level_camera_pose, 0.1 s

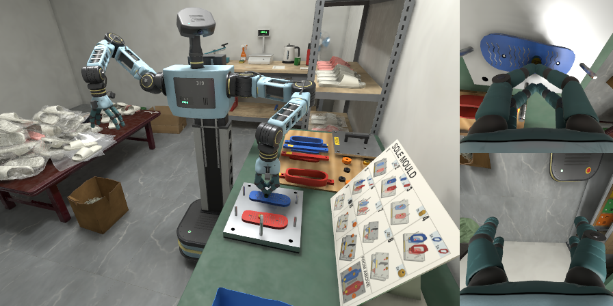R -567 406 1045, 0 100 0, 97 0 -23, 112, tips 19 -66 131, 19 66 131, -19 66 131, -19 -66 131. L 117 545 727, 2 100 8, -99 0 15, 0, tips 19 4 129, 19 -7 132, -19 -5 131, -19 6 131. Base. Camera 603, -1 48 88, 100 3 0
R358602511500600500597500477112t500500500i500500500m500500500r500500500 L529636432502600508401500515000t500500500i500500500m500500500r500500500 B500500500

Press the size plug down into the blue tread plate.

R358601511500600500597500477112 L530640432502599510401500515000t500491496i500519491m500516492r500484492
